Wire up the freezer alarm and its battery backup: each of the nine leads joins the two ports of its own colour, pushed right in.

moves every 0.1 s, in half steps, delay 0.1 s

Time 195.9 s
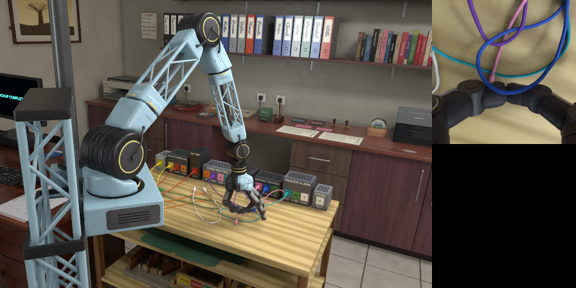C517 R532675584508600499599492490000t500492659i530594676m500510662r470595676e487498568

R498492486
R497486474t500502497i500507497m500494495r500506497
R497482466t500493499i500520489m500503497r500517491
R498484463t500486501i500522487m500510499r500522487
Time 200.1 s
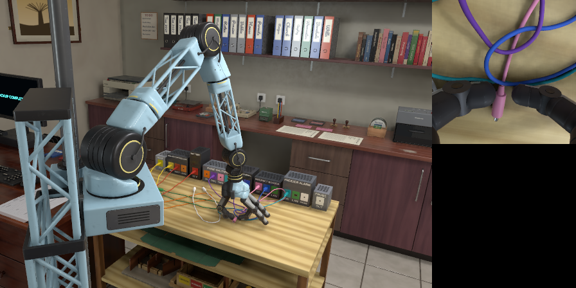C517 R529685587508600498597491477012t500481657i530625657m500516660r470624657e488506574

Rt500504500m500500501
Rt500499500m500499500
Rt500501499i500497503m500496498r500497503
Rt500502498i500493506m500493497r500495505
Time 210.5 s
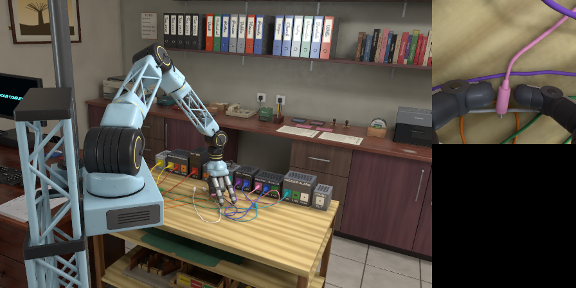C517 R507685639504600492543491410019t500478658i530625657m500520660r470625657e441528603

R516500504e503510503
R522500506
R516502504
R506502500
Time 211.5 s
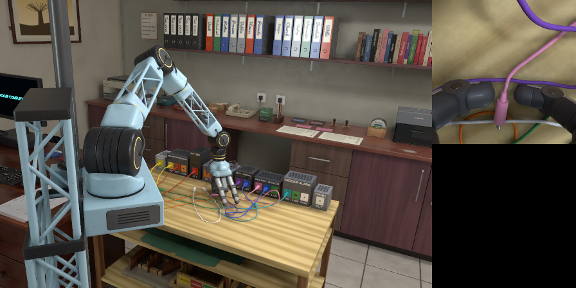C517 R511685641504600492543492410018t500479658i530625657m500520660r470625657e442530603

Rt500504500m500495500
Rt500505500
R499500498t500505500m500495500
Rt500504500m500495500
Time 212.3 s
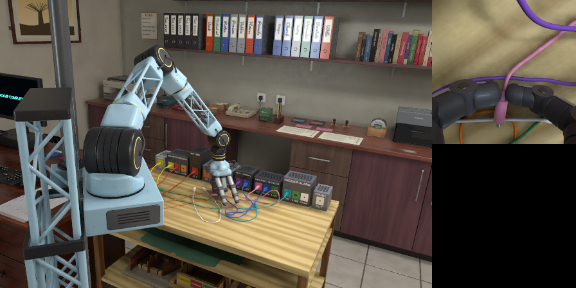C517 R511685640504600492543491410000t500486659i530625657m500510660r470625657e442530603

Rt500502500m500498500
Rt500502499i500499501m500496498r500499501
Rt500503498i500493506m500494496r500493506
hold
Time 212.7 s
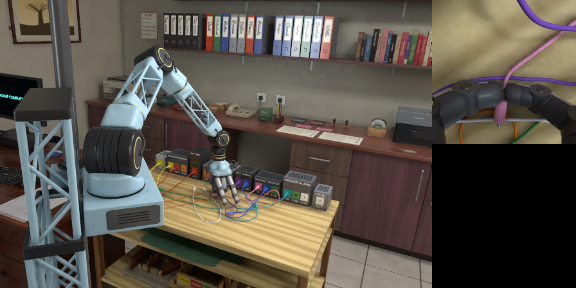C517 R511684641504600492543491410000t500487658i530623658m500509661r470623658e442530603

R500494500i500492506r500492506
R500486500i500492506m500494497r500492506
R500476500i500492506r500492506
R499470498t500503498i500492505m500493497r500492505
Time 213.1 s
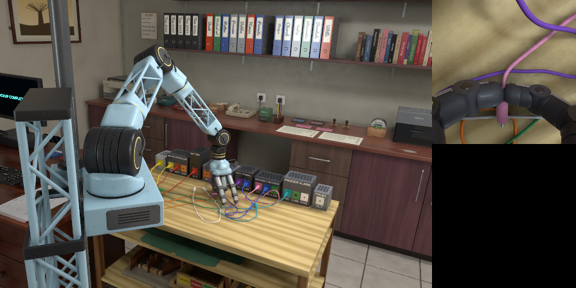C517 R511682641504600492543491410000t500488658i530613666m500508660r470613666e442528602

R501460498t500504498i500492505m500493496r500492505
R502458499t500505497i500492505m500492495r500492505
R502470499i500492505r500492505
Ri500492504r500492504
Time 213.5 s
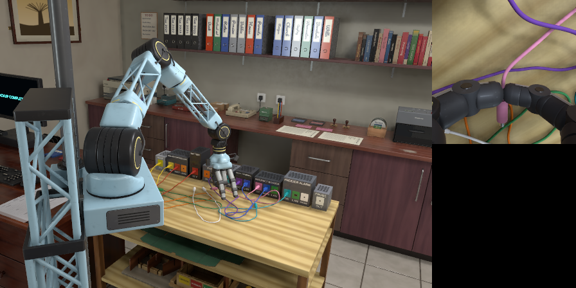C517 R511675640504600492543492410000t500488658i530604672m500508661r470604672e440523600

hold
Ri500495502r500495502
Ri500496502r500496502
R500498500500496500500
R498496501500486500500
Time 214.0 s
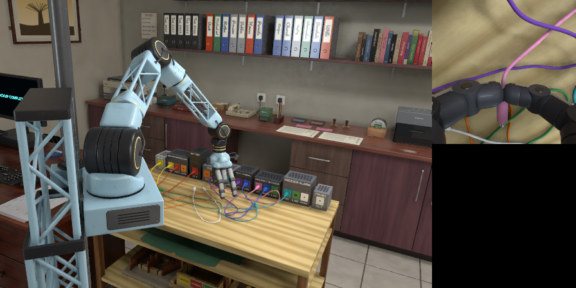C517 R511675641504600492544491410000t500488658i530596676m500508661r470595676e440523600

R499494502500474500500
R497494503500464500500
R499492502499456498500
R497492503501448498500
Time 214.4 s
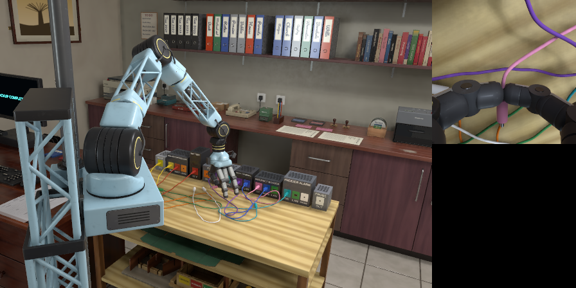C517 R510674641505600493560491421000t500488658i530595676m500508661r470595676e441521599

R497490503502444499500
R496490501500442500500
R496490499500440500500
R491492498502440499500
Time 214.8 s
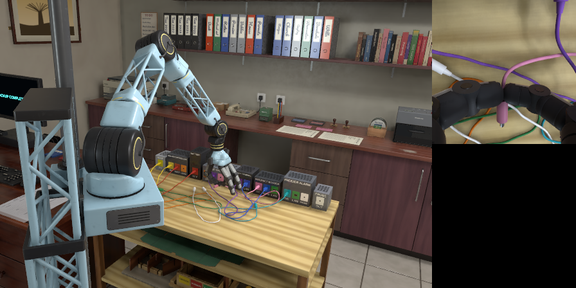C517 R510672642508600496587491451000t500488658i530595676m500508661r470595676e445516596

R490492494502440499500
R489492491502442499500
R487492489502442499500
R484494488502440499500
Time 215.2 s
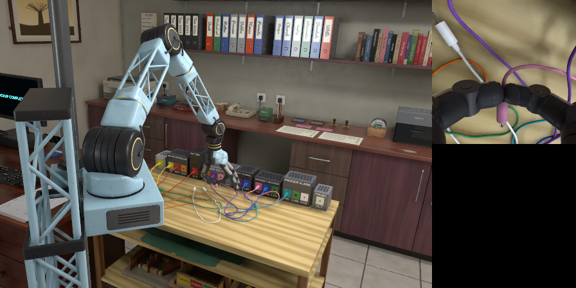C517 R507670641509600502599491492000t500488658i530595676m500508661r470595676e451509591

R487496489500440500500
R488496493500440500500
R488496495501442502500
R489496499502442501500
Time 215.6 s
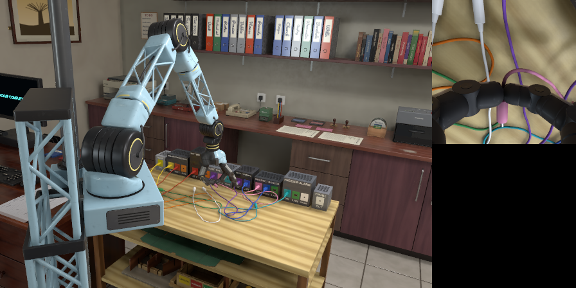C517 R505669639508600506593491535000t500488658i530595676m500508661r470595676e459504585

R492500500502440501500
R490502503501440502500
R492500502501440502500
R493500504502440501500
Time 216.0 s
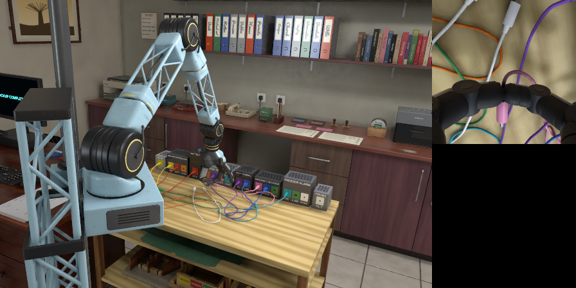C517 R502669640504600509570491571000t500488658i530595676m500508661r470595676e468502580

R495502504502440501500
R495504505501442502500e542506486
R498504507501442502500
R498504509501440502500
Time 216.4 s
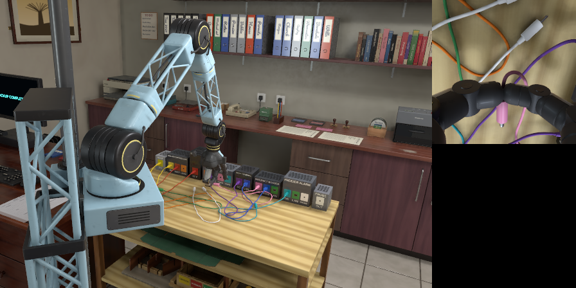C517 R501670641498599511529490595000t500488658i530595676m500508661r470595676e480503576

R502504508501440502500
R501504510501440502500
R499504513501440502500
R502504514501440502500
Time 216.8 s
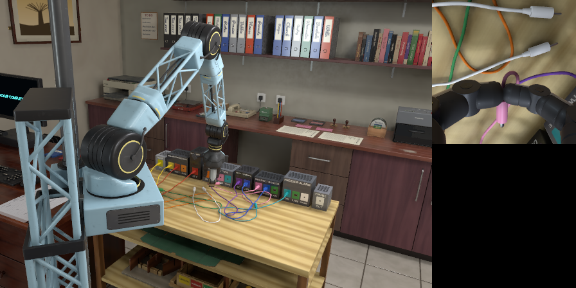C517 R501671643493599509491490599000t500488658i530595676m500508661r470595676e488505574

R504506514501442502500
R504504515501442502500
R503506518500440500500
R506508523498440501500
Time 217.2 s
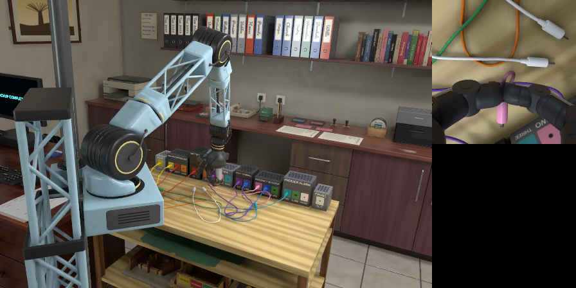C517 R502672646489599505446490584000t500488658i530595676m500508660r470594676e499512572

R509504526498440501500
R511504526499444502500
R511504524501450502500
R511504524500460500500
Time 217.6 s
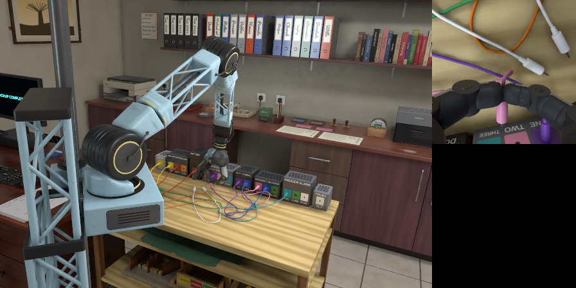C517 R504673652487599499417489555000t500488658i530595676m500508660r470595676e505520572

R508504523500468500500
R505506526500480500500
R508508521500490500500
hold
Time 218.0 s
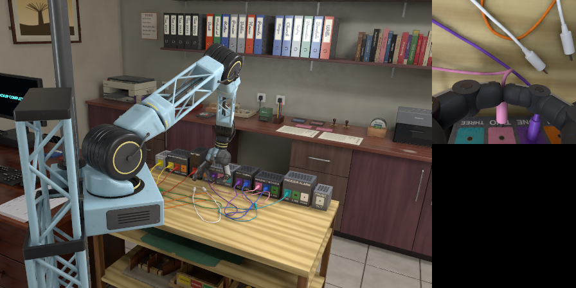C517 R505674657487599497409489541000t500488658i530595676m500508660r470595676e507526575

R501500502
R500498500501500498500
hold
R499500498500500500500
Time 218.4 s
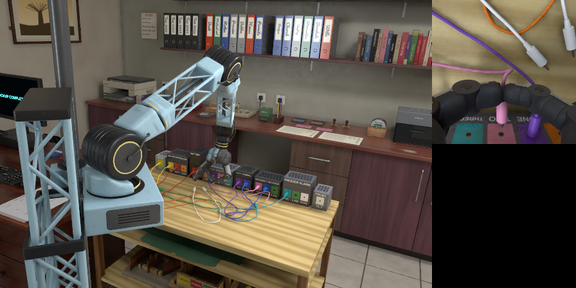C517 R506674657488599497409490541000t500488658i530595676m500508660r470595676e506526575

R502500501
R505500511499498502500
R507502517
R507506517
